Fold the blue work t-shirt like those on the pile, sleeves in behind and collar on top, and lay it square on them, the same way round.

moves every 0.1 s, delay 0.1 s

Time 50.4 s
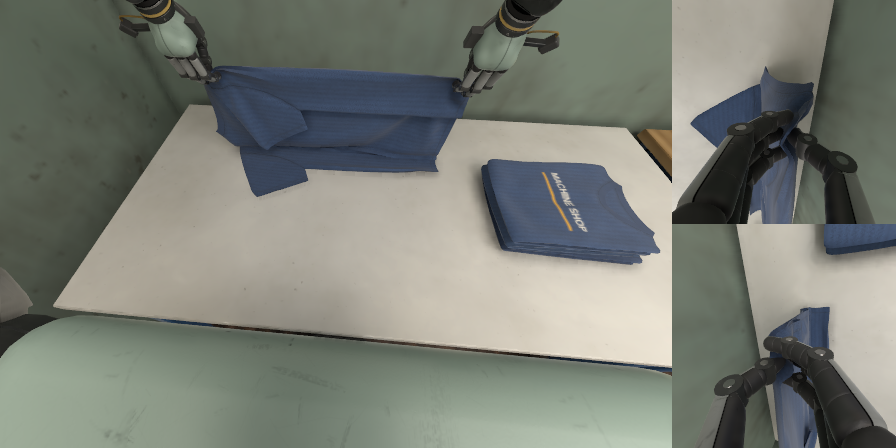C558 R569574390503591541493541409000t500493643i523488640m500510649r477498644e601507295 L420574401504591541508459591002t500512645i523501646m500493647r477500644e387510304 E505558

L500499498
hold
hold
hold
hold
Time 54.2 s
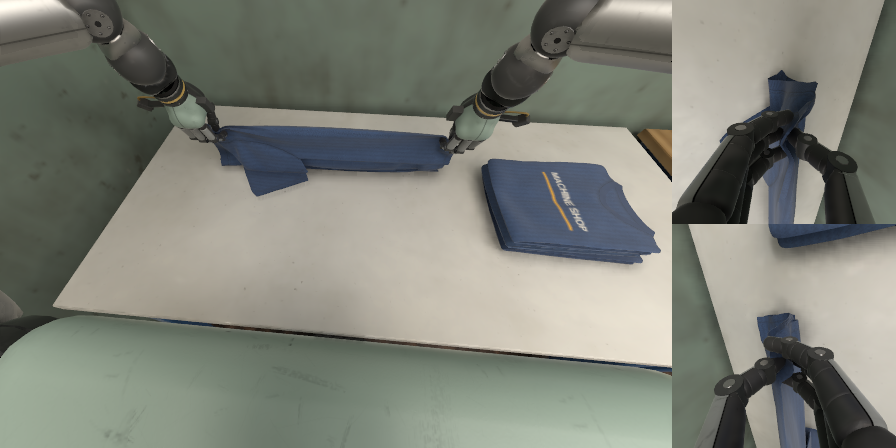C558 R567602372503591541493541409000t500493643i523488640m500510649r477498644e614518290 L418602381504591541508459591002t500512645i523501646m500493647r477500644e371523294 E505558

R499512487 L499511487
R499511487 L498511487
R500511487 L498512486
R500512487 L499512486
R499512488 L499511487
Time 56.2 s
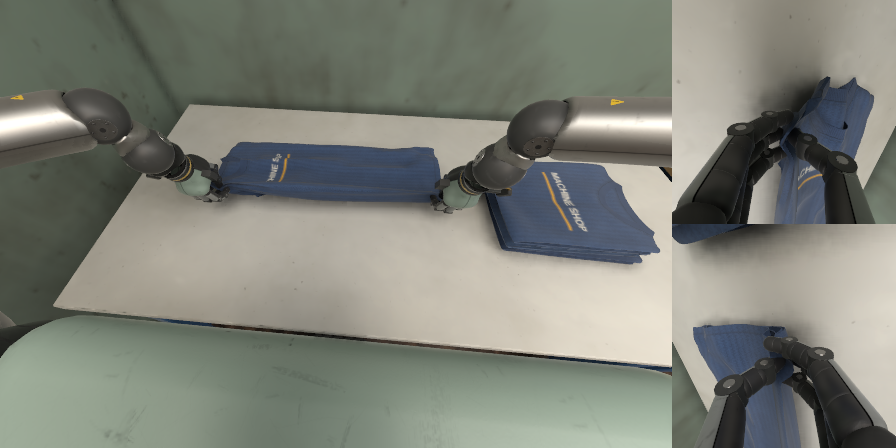C558 R565626349504591541492541409000t500493643i523488640m500510649r477498644e621529287 L416626357504591540507459591002t500512645i523501646m500493647r477500644e360538282 E505558

R500506488 L499505487
R500506487 L499505488
R500505488 L499504488
R500504489 L499504488
R500503490 L499503489
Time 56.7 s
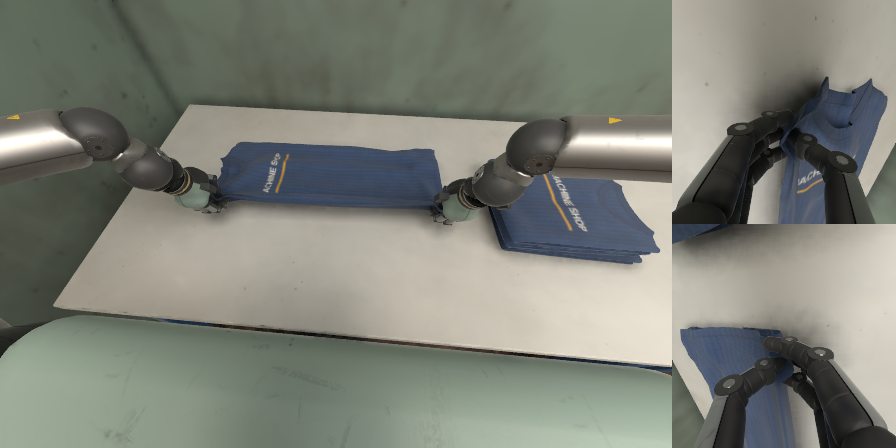C558 R565630343504591541492541409000t500493643i523488640m500510649r477498644e623531286 L416630350504591540507459591002t500512645i523501646m500493647r477500644e358541278 E505558

R500501493 L499501493
R500500496 L499500497
hold
hold
hold
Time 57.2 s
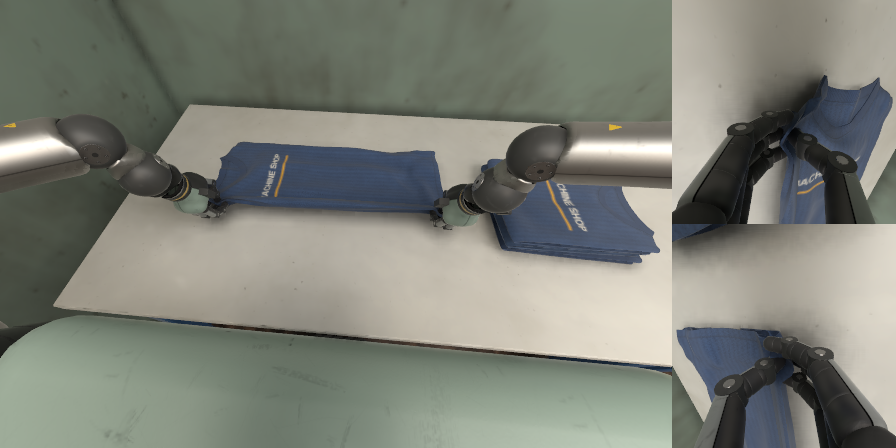C558 R565631341504591541492541409000t500493643i523488640m500510649r477498644e623532286 L415631348504591540507459591002t500512645i523501646m500493647r477500644e357542276 E505558

hold
R500499498 L500499497
R500500496 L500500496
R500500494 L499500494
R501500492 L499500493
R500500492 L500499493
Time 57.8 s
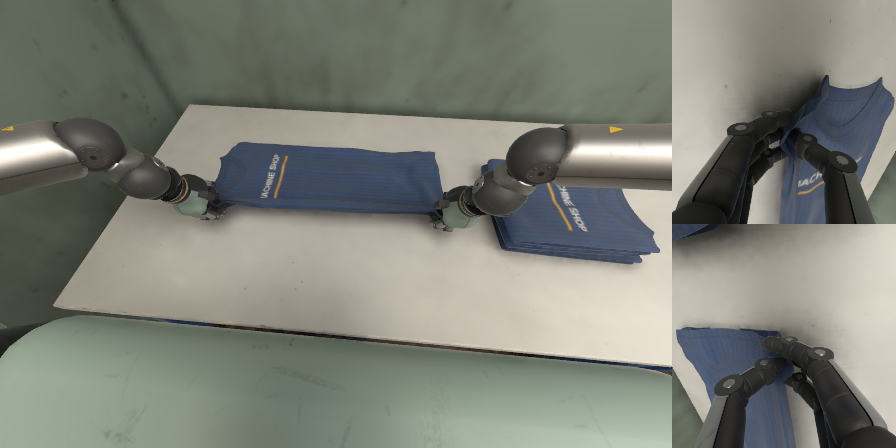C558 R565631339504591541492541409000t500493643i523488640m500510649r477498644e623532285 L415631347504591540507460591002t500512645i523501646m500493647r477500644e356543275 E505558

R500500493 L500499494500500501500
R500500493 L499500495
R500500494 L499500495
hold
hold
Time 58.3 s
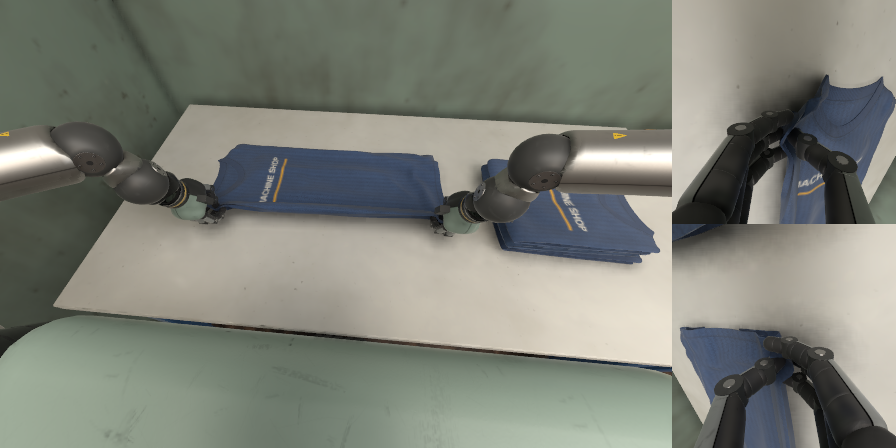C558 R564631336504591541492541409000t500493643i523488640m500510649r477498644e624532285 L415631344503591540508460591002t500512645i523501646m500493647r477500644e355544273 E505558

hold
hold
R501499499498500500500t500513492i500506502m500486493r500499499 L500499499498500500500t500481490i500505497m500511495r500502498
R501499498496500501500t500493500i500520506m500505498r500517503 L500499498496500500500t500501497i500485501m500492499r500483502
R500499497494500501500t500474503i500540508m500525499r500532504 L500499498495500500500t500523501i500467502m500478500r500465503
R500500497493500500500t500467503i500542505m500524499r500536503 L500498497494500501500t500531501i500463501m500472500r500469502
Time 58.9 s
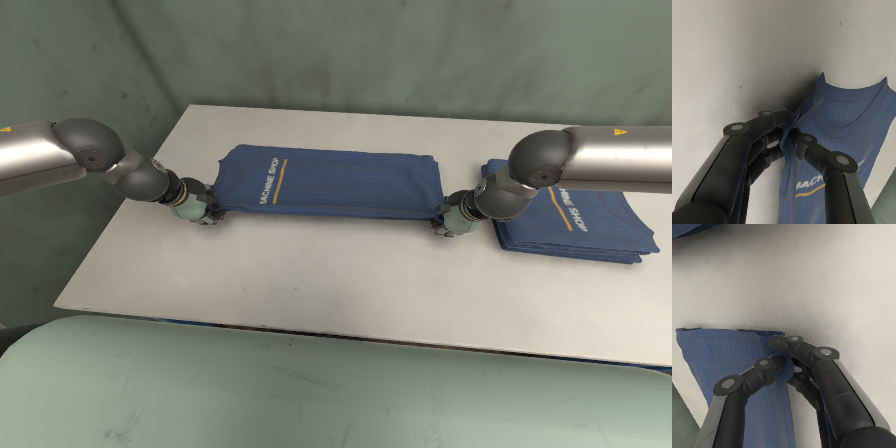C558 R565631336503593537492537407003t500491642i523499644m500512647r477506645e624532285 L415631344503593536508463593005t500512643i523495646m500489647r477492645e356543275 E505558

R500499497494500500500t500469502m500520500r500527501 L500498496493500501500t500530501i500471500m500477500r500479501
R500499496494500501500t500481500i500518499m500515499r500518499 L501499496493500500500t500517500i500483499m500483499r500485499
R500499496493500501500i500511499m500509499r500509499e497495503 L501499496493500500500m500491499
R500499496493500501500e494494505 L500499495493500501500
R500499495493500501500 L500499495493500501500t500501500i500499500
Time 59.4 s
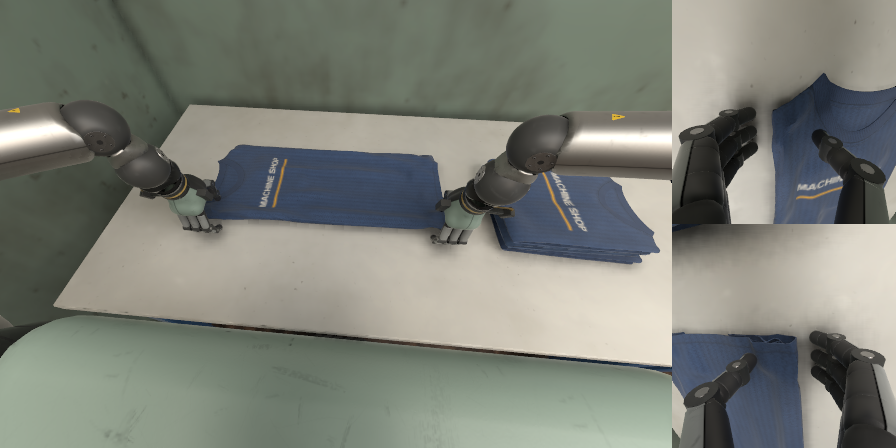C558 R564631334502597524492524403064t500458645i523539647m500540647r477540647e622529287 L415631342502597523508477597065t500542645i523459647m500459647r477460647e359540281 E505558

R500499495493500501500 L500498495493500501500
R499499495493500500500 L500498495494500501500
R500499494493500500500 L500499495494500501500
R500500493493500501500 L500499494493499500500
R500500493493500501500 L500499493493500500500
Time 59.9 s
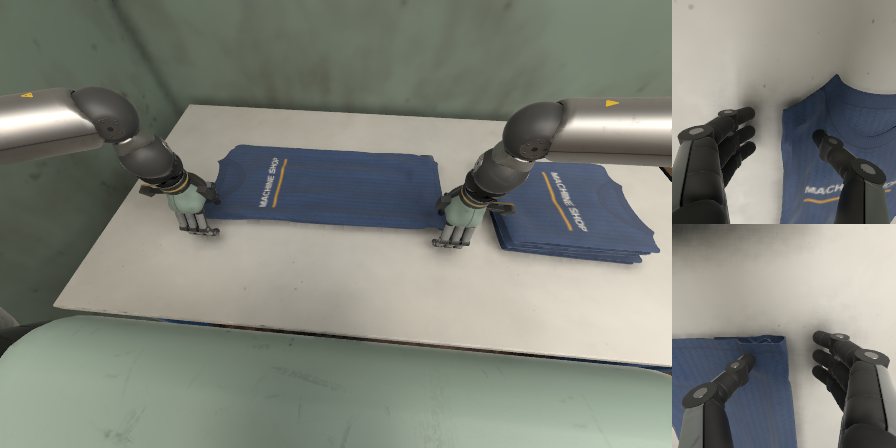C558 R564631331501599510491510401066t500457645i523541647m500541646r477541647e620528288 L415631339501599511508489599066t500543645i523459647m500459647r477459646e362538285 E505558

R500500493494500500500 L500499492494500501500
R500499492495500500500 L500499492495500501500
R500499491496500501500 L500499491495500500500
R499499490496500501500 L500500490496500500500
R499500490 L499500490
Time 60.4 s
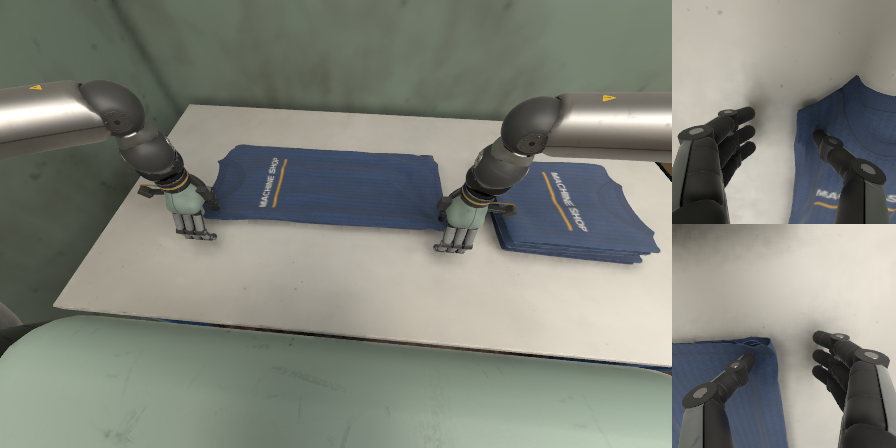C558 R564631327500600502491502400066t500457645i523541647m500541646r477541647e619528289 L414631335501600501508499600066t500543645i523459647m500459647r477459646e363537287 E505558

R499500489 L499499489499500501500
R500499488 L499498489
R500498489 L500498489
R499497490 L499497489
R499495490 L499495490
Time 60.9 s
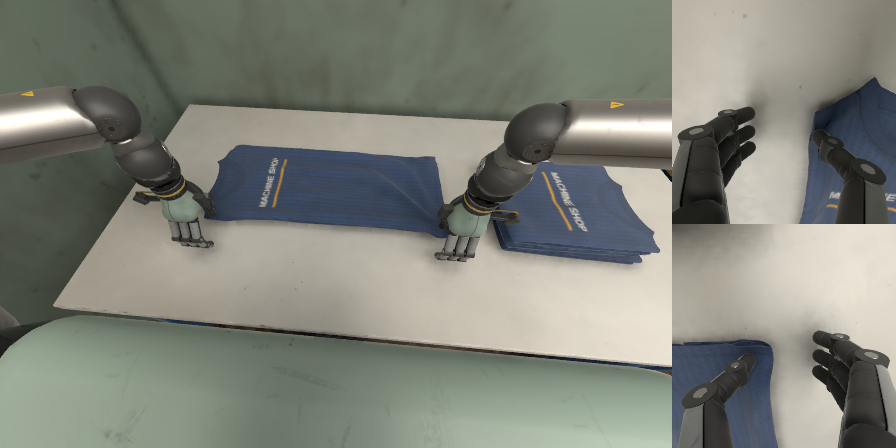C558 R563630321500600500491500400066t500457645i523541647m500541646r477541647e621528287 L414630329500600500508500600066t500543645i523459647m500459647r477459646e361538284 E505558

R500491491 L500491492
R500487493 L500488493
R500483497 L500483496
R501479500e498487497 L501478500e502489498
R501476505 L501475505e503484502
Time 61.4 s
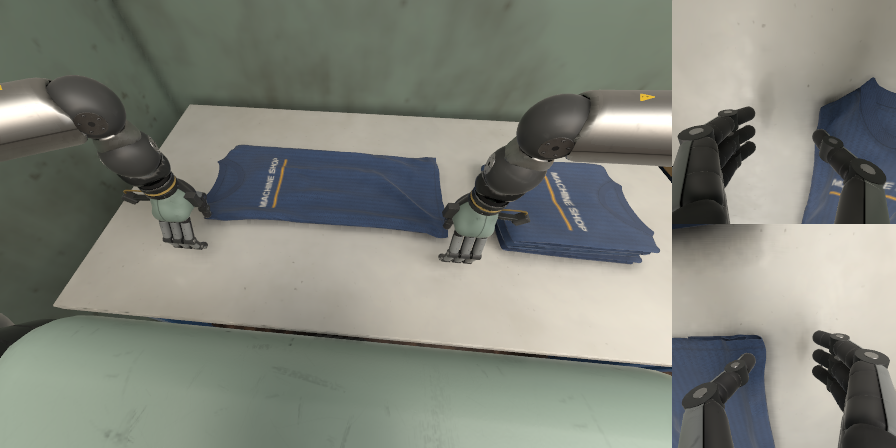C558 R563623319500600500491500400066t500457645i523541647m500541646r477541647e622525284 L414623327500600500508500600066t500543645i523459647m500459647r477459646e360536281 E505558

R501476508 L501475508e505482504
R501485506 L501485506e504488504
Le502494502
hold
R500499499
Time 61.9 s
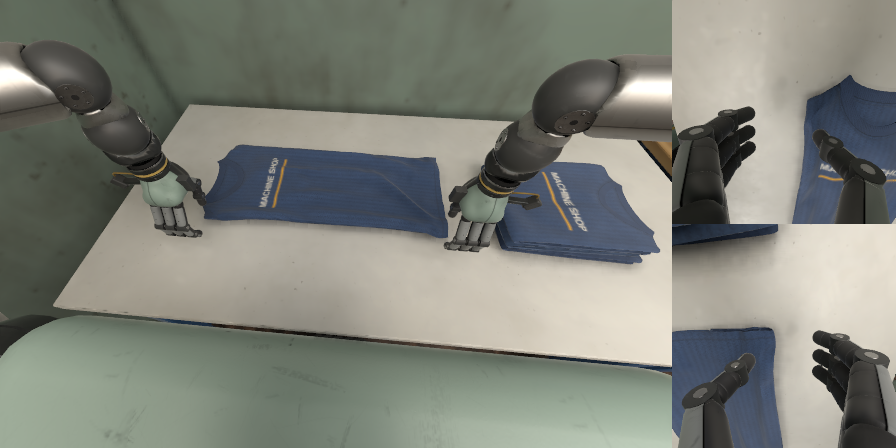C558 R563616322500600500491500400066t500457645i523541647m500541646r477541647e621521283 L414616330500600500508500600066t500543645i523459647m500459647r477459646e361530282 E505558

B501500500
B508500500
B521500500
B533500500
B539500500
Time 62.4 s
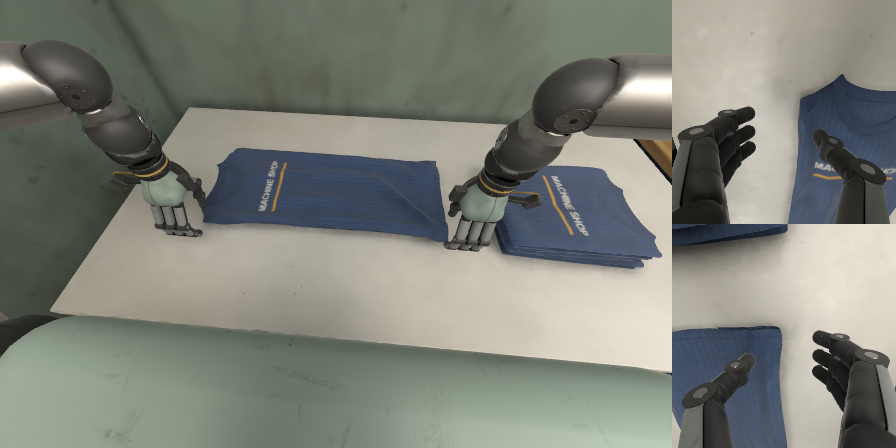C558 R563616323500600501491501400066t500457645i523541647m500541646r477541647e621521285 L414616331500600500508500600066t500543645i523459647m500459647r477459646e362530284 E505558

B536500500
B527500500
hold
hold
hold
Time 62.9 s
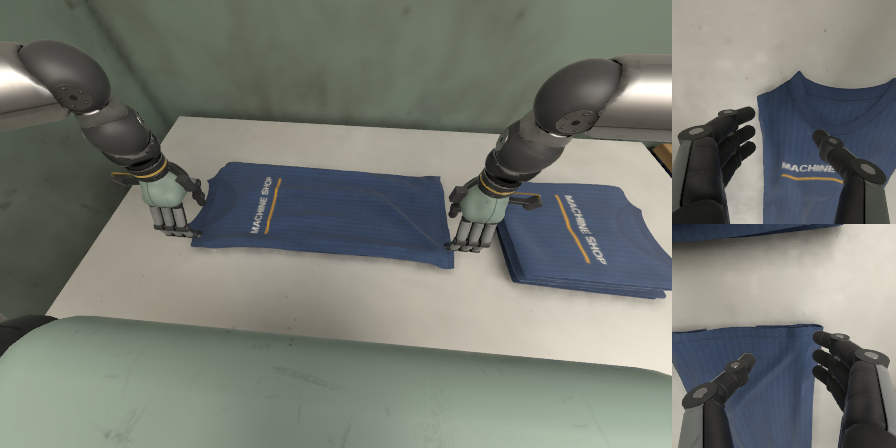C558 R563616321500600500491500400066t500457645i523541647m500541646r477541647e622521282 L414616328500600500508500600066t500543645i523459647m500459647r477459646e361530280 E505558

hold
R500502504499500500500
R500502503
hold
hold
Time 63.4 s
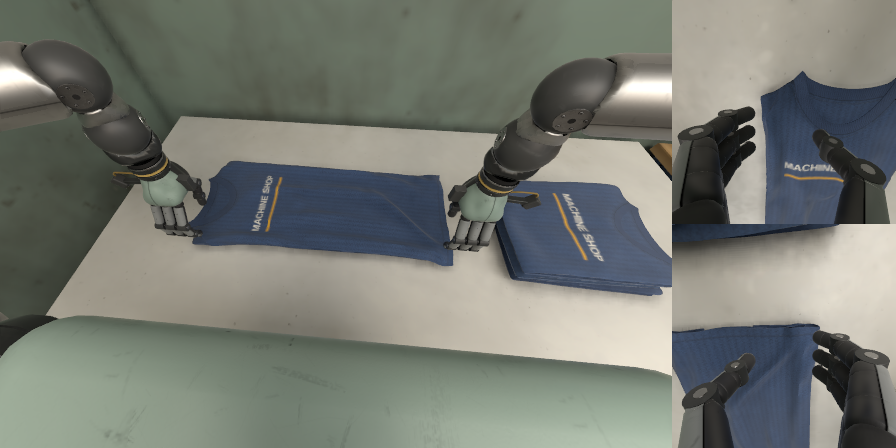C558 R563616322500600500491500400066t500457645i523541647m500541646r477541647e621521283 L414617329500600500508500600066t500543645i523459647m500459647r477459646e361530282 E505558

hold
hold
R495499500500503500500t500498500i500502500m500502500r500502500 L505498503500503500500t500502500i500498500m500498500r500498500
R490498499500505500500 L510497507500506500500
R487497498500507500500 L514496509500507500500
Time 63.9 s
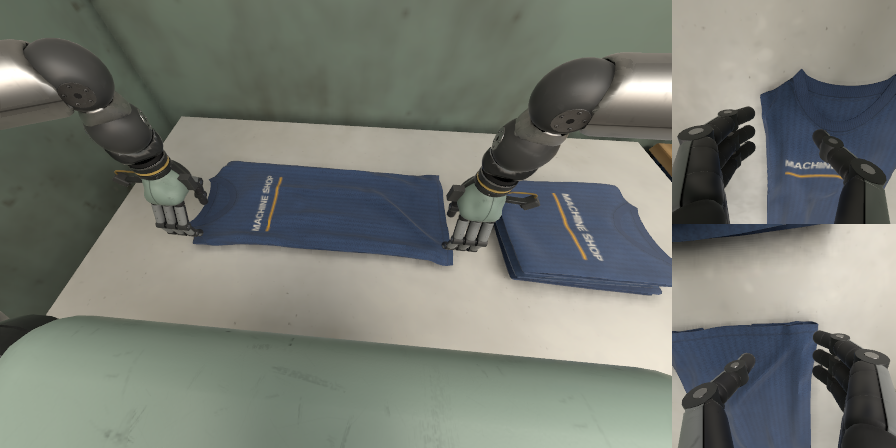C558 R561616322500600500488500401068t500456645i523542647m500542646r477542647e620520285 L416616331500600500513500599068t500544645i523458647m500458647r477458646e363529284 E505558

R486497498500508500500 L515496509500508500500e514485516
R484497498500508500500 L516495510500509500500e516481516
R483497498500509501500 L517495511500510500500
R482497499500510501500 L519496512500510500500
R481497499500511500500 L520495513501511500500
